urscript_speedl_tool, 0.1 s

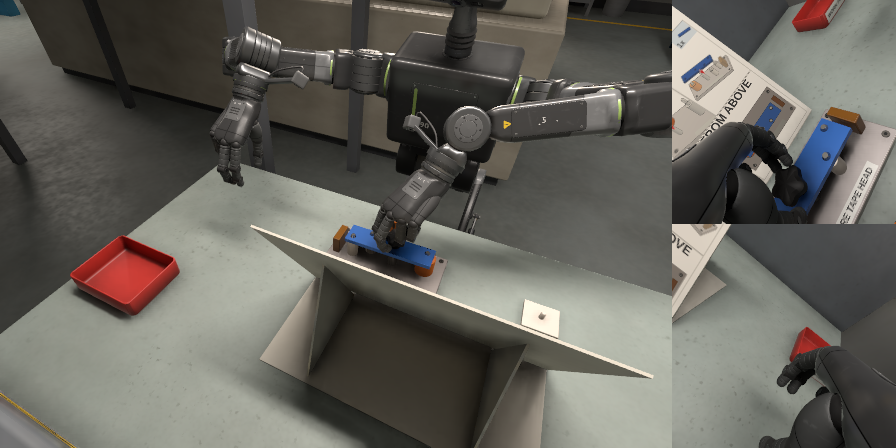R -176 434 627, 0 100 0, -44 0 -90, 54, tips 15 12 125, 23 81 125, 6 81 125, -10 40 66, -22 39 60. L 118 490 496, 1 100 1, 82 -1 57, 44, tips 15 -17 124, 24 -76 125, 6 -77 125, -10 -40 66, -21 -40 58. Base. Camera 1426, 1 68 73, 100 -1 0

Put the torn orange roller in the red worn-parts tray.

speedl(in_tool([0.000, 0.000, 0.000, 0.00, 0.00, 0.00]), a=5) # right
rq_move(110) # right
set_thumb([0.000, 0.000, 0.000]) # right
set_index([0.000, 0.000, 0.000]) # right
set_middle([0.000, 0.000, 0.000]) # right
set_ring([0.000, 0.000, 0.000]) # right
set_little([0.000, 0.000, 0.000]) # right
speedl(in_tool([0.000, 0.000, 0.000, -0.02, 0.03, -2.00]), a=5) # left
rq_move(138) # left
set_thumb([0.000, 0.000, 0.000]) # left
set_index([0.000, 0.000, 0.000]) # left
set_middle([0.000, 0.000, 0.000]) # left
set_ring([0.000, 0.000, 0.000]) # left
set_little([0.000, 0.000, 0.000]) # left
set_base([0.000, 0.000, 0.00])
